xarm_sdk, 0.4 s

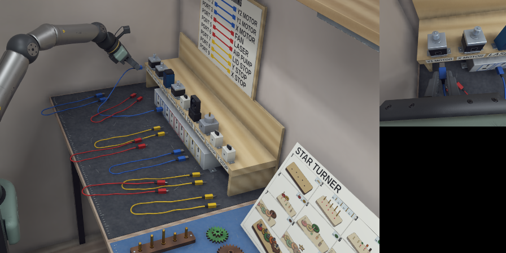R 529 -625 136, 4 -69 -72, -100 -6 0, 15. Camera -1267 -195 1025, 79 -30 -54, -33 -94 4
arm.set_servo_cartesian([528.9, -625.4, 136.4, -179.8, -43.7, -86.8])
arm.set_gripper_position(113)

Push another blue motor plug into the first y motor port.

arm.set_servo_cartesian([536.6, -626.4, 139.4, -179.7, -44.2, -85.4])
arm.set_gripper_position(0)
